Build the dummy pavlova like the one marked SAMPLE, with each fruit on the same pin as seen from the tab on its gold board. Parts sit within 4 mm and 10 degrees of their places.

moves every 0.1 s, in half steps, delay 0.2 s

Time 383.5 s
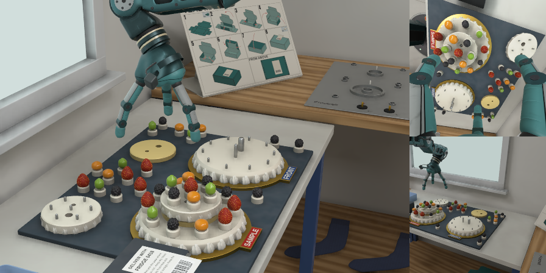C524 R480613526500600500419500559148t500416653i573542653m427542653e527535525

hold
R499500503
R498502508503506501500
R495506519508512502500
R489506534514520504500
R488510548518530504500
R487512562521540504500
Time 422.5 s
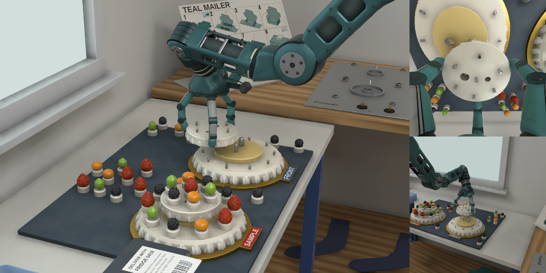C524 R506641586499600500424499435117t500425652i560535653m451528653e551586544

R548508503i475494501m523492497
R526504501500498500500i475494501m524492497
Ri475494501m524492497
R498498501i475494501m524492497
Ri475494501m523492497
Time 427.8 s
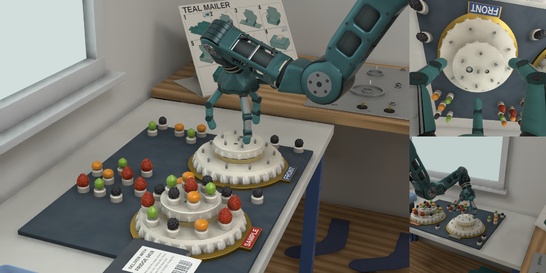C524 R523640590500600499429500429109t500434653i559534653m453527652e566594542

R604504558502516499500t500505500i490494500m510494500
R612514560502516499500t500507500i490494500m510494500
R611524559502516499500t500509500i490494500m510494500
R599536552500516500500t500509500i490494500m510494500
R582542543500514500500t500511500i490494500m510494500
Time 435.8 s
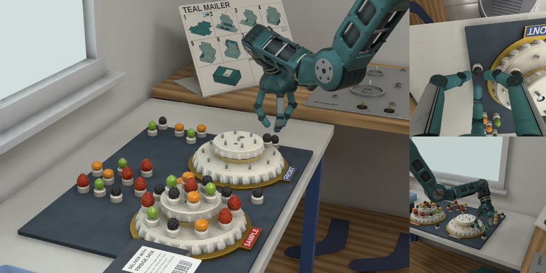C524 R549650618500600499416500445028t500478652i519511652m481511652e572592555

R500512500t500498500i502501500m499501500
R500528500
R500542500
R500548500
R499538498501500502500
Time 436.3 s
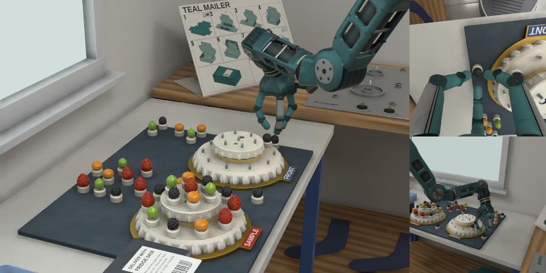C524 R549654618500600500416500445031t500476652i521512652m480512652e572592555

R499520498
hold
hold
R500498500
hold
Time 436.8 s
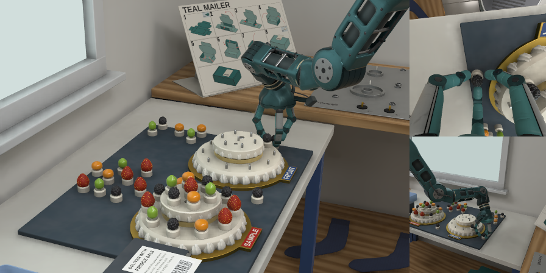C524 R549660618500600500416500445031t500476652i521512652m480512652e572592555

Rt500502500i498499500m502499500
Rt500504500i496498500m504498500
hold
Rt500504500i496498500m504498500
Rt500504500i496498500m504498500
Rt500504500i496498500m504498500
Rt500499500i496497500m499500500
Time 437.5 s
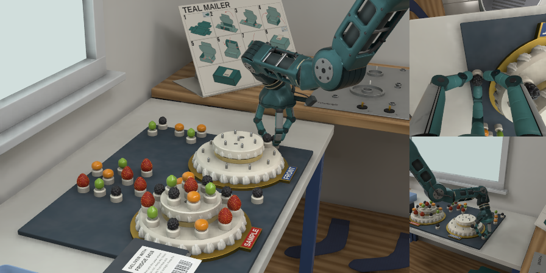C524 R549660618500600500416500445023t500480652i518510652m483510652e572592555

Rt500502499i497498498m504498498
Rt500506497i493496495m508495495
Rt500508497i493496495m510494495
R497498502
R482492508500502500500i493496497
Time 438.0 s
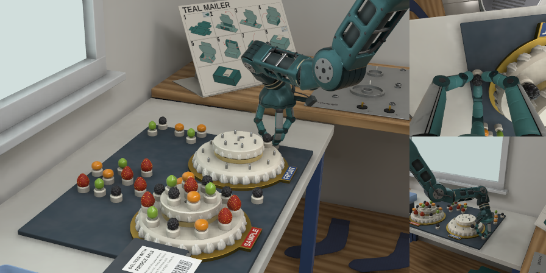C524 R549660618500600500416500445019t500481652i515508652m484509652e572592555

R460480514500504500500
R421462522500508500500m509494496
R388446522500514500500
R367442500500518500500t500508497i492495496m510494495
R366448463500520500500m510493495
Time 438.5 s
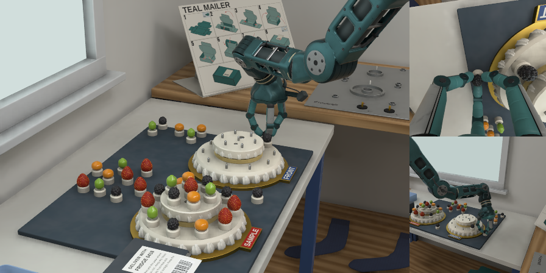C524 R541656620500600500415500448018t500482652i514508652m485509652e565587560

R387466426500516500500i491495496m510493495
R412484405498512501500t500508496i490494495m511493494
R444504417t500509496m512492494
R468512444498504501500m512492494
R488512475m512492494
